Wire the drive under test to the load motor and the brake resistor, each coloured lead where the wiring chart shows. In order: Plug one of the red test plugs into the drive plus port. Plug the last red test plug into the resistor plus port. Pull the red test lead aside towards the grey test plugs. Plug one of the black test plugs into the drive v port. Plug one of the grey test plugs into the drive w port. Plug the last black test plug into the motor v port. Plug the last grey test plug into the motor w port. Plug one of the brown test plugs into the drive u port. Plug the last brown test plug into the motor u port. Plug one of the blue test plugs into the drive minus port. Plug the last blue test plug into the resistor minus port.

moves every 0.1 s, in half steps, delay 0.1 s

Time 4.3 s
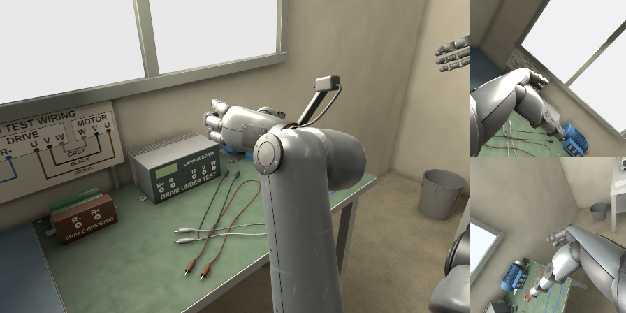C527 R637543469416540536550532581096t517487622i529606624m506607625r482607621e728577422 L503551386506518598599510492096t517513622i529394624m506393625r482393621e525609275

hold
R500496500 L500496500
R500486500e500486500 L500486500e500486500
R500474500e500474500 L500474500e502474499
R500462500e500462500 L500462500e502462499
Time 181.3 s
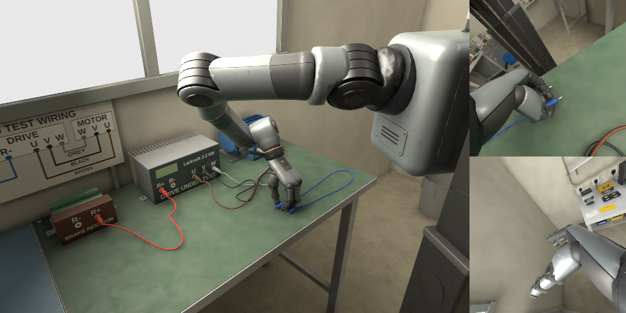C527 R672505511438540567578532554096t517487622i529606623m506607625r482607621e735540431 L530642443492600496433498574010t517465622i525438623m506439622r487459565e482541410

Lt501490497i500505499m500502500r500500497
L495512504t501491497m500503500r500500497
L495508504503500501500t501491497i500505499
L495504504r500500497
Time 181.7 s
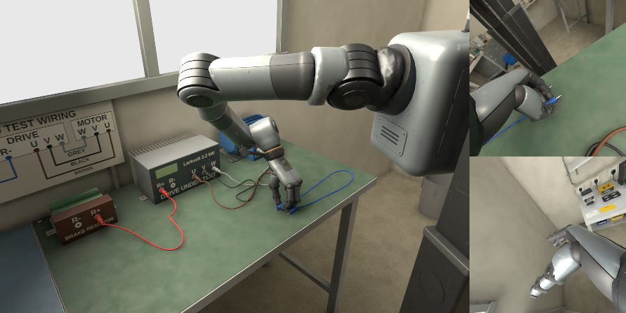C527 R672505511438540567578532554096t517487622i529606623m506607625r482607621e735540431 L530642443493600497433498574008t518463622i525438624m506439622r487459561e482541410

L495494504503502501500i500506499m500504499
L490480502503506503500t501491497r500499497
L480462499504516505500t501493498i500505499m500504499
L464450496505528509500t500495498i500504499m500503499r500499498
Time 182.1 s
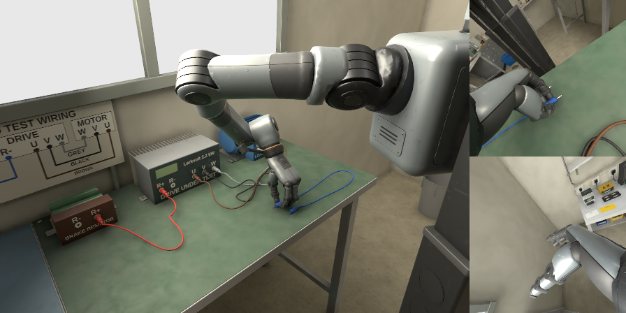C527 R671505511438540567578532553096t517487622i529606623m506607625r482607621e735540431 L527637443490600500440494579008t517463622i525439624m506440623r487458558e481538409

L440448492505546513500r500499499
L414452491502562518500t501493498r500499499
L389464494497576522500t501491498i500505499m500504499
L372474493494584524500t501489497m500505498
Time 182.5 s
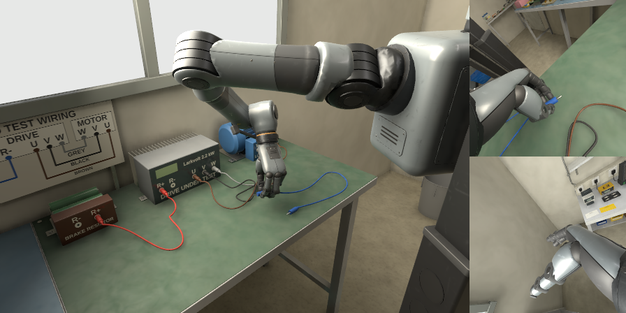C527 R671505511438540567578532554096t517487622i529606623m506607625r482607621e735540431 L510628442481598508477487596008t517463622i525439624m506439623r486457557e482529404

L362486495489588523500i500506498
L360494496487588524500t501489497i499507498m500506498
L363502499489586521500
L372508504493580515500t502488496
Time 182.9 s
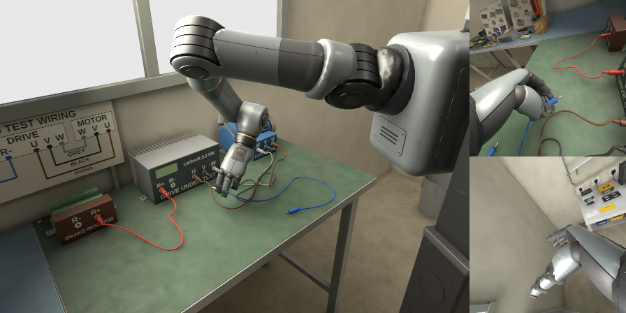C527 R671505511438540567578532554096t517487622i529606623m506607625r482607621e735540431 L481627442474595517540495591007t517463623i525440624m506440624r486457557e483523398

L388516509497570510500i499507498m500507498
L407520513500556506500
L438518512501536504500
L465512509501520502500
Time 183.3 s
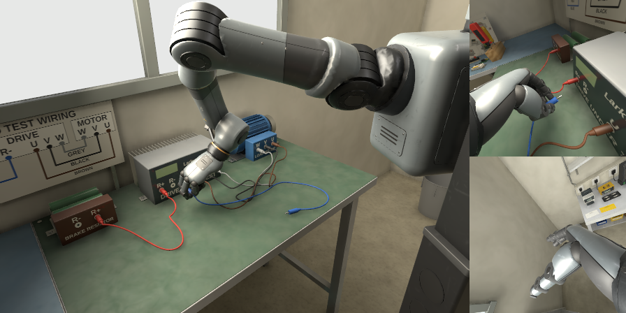C527 R671505511438540567578532554096t517487622i529606623m506607625r482607621e735540431 L461630445478594526574499568006t517463623i525440625m506441624r486457557e485519394

L483506506501510502500
L492504503t501492498i500505499m500505498
hold
L500502500502500499500
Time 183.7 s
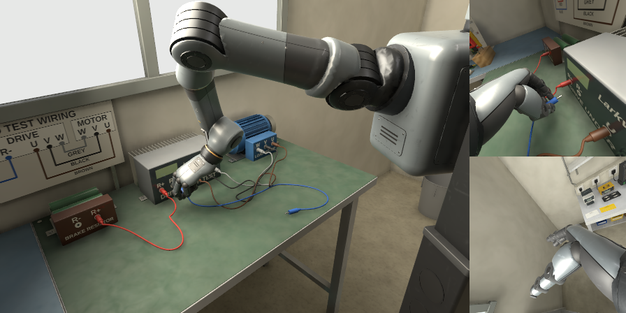C527 R671505511438540567578532554096t517487622i529606623m506607625r482607621e735540431 L459631446478594527577499564007t517464623i525440625m506441624r486457557e485519394

L500500500t501491497m500504498
hold
hold
L499500503497502497500
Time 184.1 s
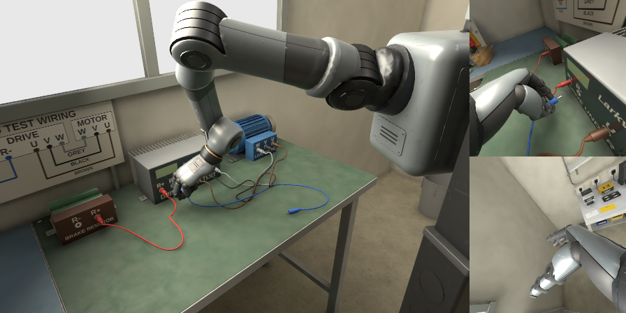C527 R671505511438540567578532554096t517487622i529606623m506607625r482607621e735540431 L459631446479594528577498564007t517464623i525440625m506441624r486457557e485519394

L496502506492502495500
L490502512488504490500
L487504516483504487500
L483504519482504485500
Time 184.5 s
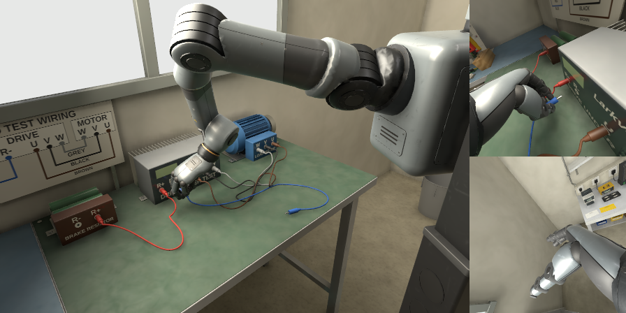C527 R671505511438540567578532554096t517487622i529606623m506607625r482607621e735540431 L457632448486597520578499563007t517464623i525440625m506441624r486457557e484521395

L484504521482504485500
L483500519486504490500
L485500518491502493500
L485500518496500495500
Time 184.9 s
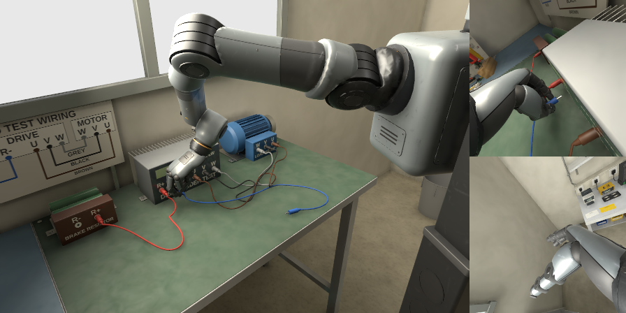C527 R671505511438540567578532554096t517487622i529606623m506607625r482607621e735540431 L454632451494599509579499561007t517464623i525440625m506441624r486457557e483524398

L487500516497500497500
L488498513
L490498512
L493500509
